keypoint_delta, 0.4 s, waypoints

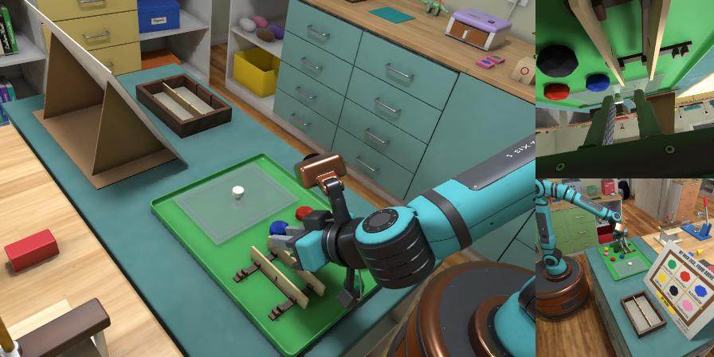R 95 534 495, -52 62 58, -75 0 -67, 24. Base. Camera 600, 8 63 77, 99 -12 0

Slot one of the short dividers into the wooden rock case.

R500535501501502499501502499 B500500500
